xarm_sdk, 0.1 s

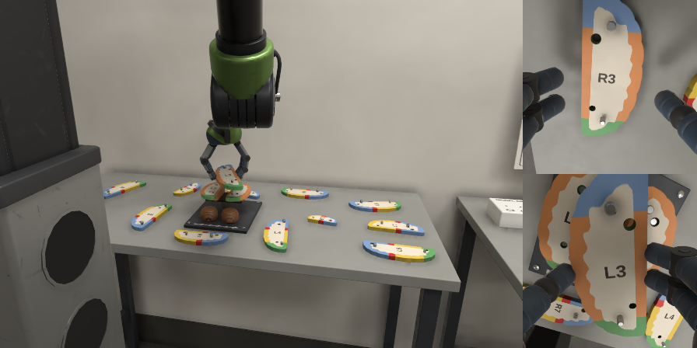R 559 -51 129, 11 1 -99, 48 -88 4, 53, tips 0 -36 145, 12 34 146, -12 34 147. L 450 396 50, -1 0 -100, 100 1 -1, 70, tips 0 44 145, 12 -43 146, -12 -43 147. Base. Camera -372 -348 452, 93 20 -32, 21 -98 0
right.set_servo_cartesian([558.7, -50.8, 128.9, 177.6, -6.1, 28.8])
right.set_gripper_position(356)
right.move_thumb(0.0, -35.6, 144.9)
right.move_index(11.5, 34.3, 146.4)
right.move_middle(-11.5, 34.2, 146.8)
left.set_servo_cartesian([450.3, 396.1, 50.2, -179.3, -0.2, 90.4])
left.set_gripper_position(473)
left.move_thumb(0.0, 44.2, 145.0)
left.move_index(11.5, -43.1, 146.4)
left.move_middle(-11.5, -43.0, 146.6)
base.move(0.0, 0.0, 0.0)

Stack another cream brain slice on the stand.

right.set_servo_cartesian([574.0, -7.3, 121.1, 179.5, -0.6, 5.1])
right.set_gripper_position(255)
right.move_thumb(0.0, -22.8, 142.4)
right.move_index(11.5, 23.8, 144.7)
right.move_middle(-11.5, 22.6, 144.8)
left.set_servo_cartesian([450.0, 396.2, 50.2, -179.4, -0.1, 90.4])
left.set_gripper_position(476)
left.move_thumb(0.0, 44.5, 145.0)
left.move_middle(-11.5, -43.3, 146.7)
base.move(-0.1, -0.1, 0.0)
